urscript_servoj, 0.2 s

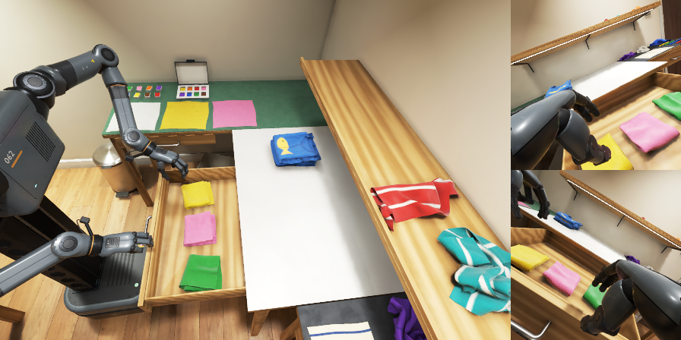R joints -38 47 -37 135 -42 -39 77, 342 -161 840, 29 15 -94, 96 -2 29, 57, tips 17 10 124, 27 83 125, 6 83 124, -13 41 67. L joints 58 77 -106 129 -24 -43 130, 462 107 883, 20 -32 -93, -96 10 -24, 56, tips 17 -10 124, 27 -83 125, 6 -83 124, -13 -40 67. Torso joints 682. Base. Camera 656 -577 1721, 14 62 -77, 99 -15 5
servoj([-0.6594, 0.8173, -0.6494, 2.3499, -0.7274, -0.6841, 1.3490]) # right
rq_move(105) # right
set_thumb([0.017, 0.010, 0.124]) # right
set_index([0.027, 0.083, 0.125]) # right
set_middle([0.006, 0.083, 0.124]) # right
set_ring([-0.013, 0.041, 0.067]) # right
servoj([1.0060, 1.3465, -1.8536, 2.2533, -0.4137, -0.7558, 2.2729]) # left
rq_move(105) # left
set_thumb([0.017, -0.010, 0.124]) # left
set_index([0.027, -0.083, 0.125]) # left
set_middle([0.006, -0.083, 0.124]) # left
set_ring([-0.013, -0.040, 0.067]) # left
set_torso([0.682])
set_base([0.000, 0.000, 0.0000])

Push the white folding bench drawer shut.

servoj([-0.8105, 0.7704, -0.6288, 2.2931, -1.0351, -0.5932, 1.5157]) # right
set_thumb([0.017, 0.010, 0.123]) # right
set_middle([0.006, 0.084, 0.124]) # right
set_ring([-0.013, 0.041, 0.066]) # right
servoj([0.9989, 1.4662, -1.8570, 2.3173, -0.4737, -0.7013, 2.2749]) # left
set_thumb([0.016, -0.010, 0.124]) # left
set_index([0.027, -0.083, 0.124]) # left
set_ring([-0.013, -0.040, 0.066]) # left
set_base([0.000, 0.000, -0.0003])
